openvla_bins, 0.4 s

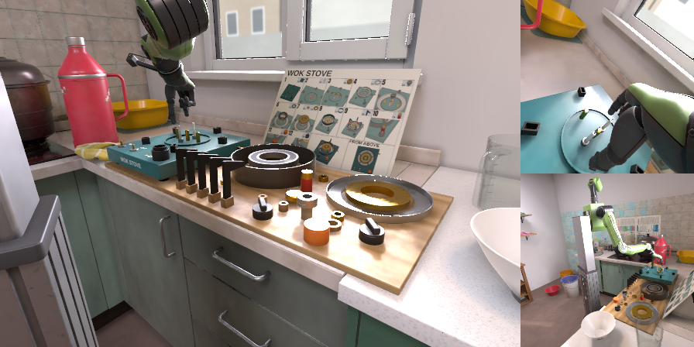R -237 -172 907, 0 92 40, 19 -40 90, 52, tips 15 1 124, 15 92 126, 7 44 74, -10 40 66. Base. Camera 1097, -2 -94 -35

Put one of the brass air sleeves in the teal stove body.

149 125 105 118 173 156 68 128 140 128 128 116 128 128 128 128 128 128 128 128 128 128
